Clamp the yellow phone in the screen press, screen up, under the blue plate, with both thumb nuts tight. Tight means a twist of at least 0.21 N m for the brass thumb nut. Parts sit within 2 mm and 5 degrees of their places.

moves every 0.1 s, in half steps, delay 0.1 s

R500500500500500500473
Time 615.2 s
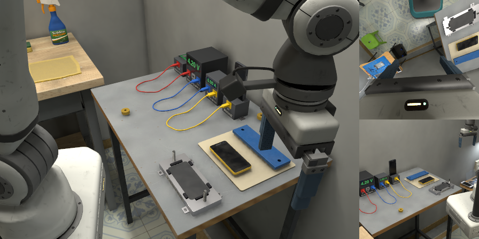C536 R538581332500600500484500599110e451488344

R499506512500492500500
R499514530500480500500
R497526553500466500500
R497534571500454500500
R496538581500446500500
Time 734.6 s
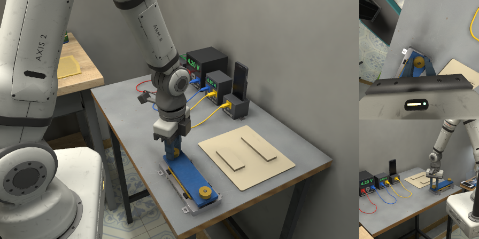C536 R494637406500600500546500589027e462496377

R500500500500504500500
R500500500500508500500
R500500500500510500500
hold
hold
R500500500500502500528
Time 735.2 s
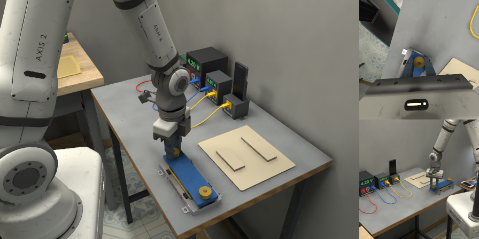C536 R494637406500600500549500587027e462496377

hold
hold
hold
hold
hold
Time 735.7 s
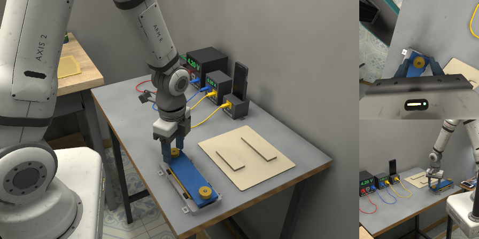C536 R494637406500600500550500587055e462496377

R500496500
R500480500
R500460500
R500438498
R500426500
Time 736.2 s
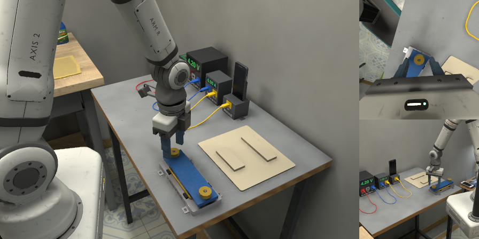C536 R494632406500600500550500587055e459494374

R500424500
R500432500
R500446500
R500460500
R500478500
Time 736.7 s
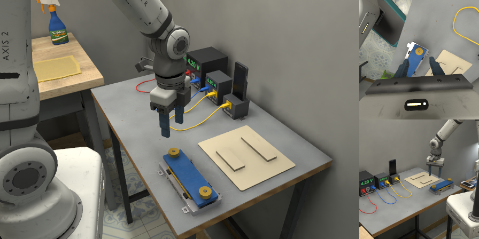C536 R494613406500600500550500587055e446488362

hold
hold
hold
hold
hold
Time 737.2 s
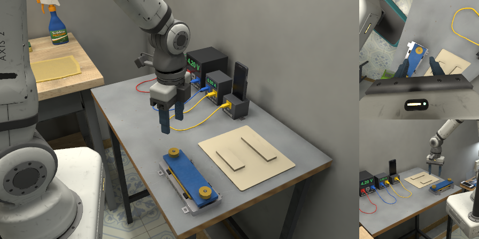C536 R494612406500600500550500587055e445488362

hold
hold
hold
hold
hold
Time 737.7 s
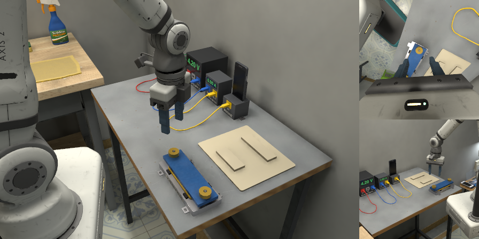C536 R494612406500600500550500587055e445488362

done
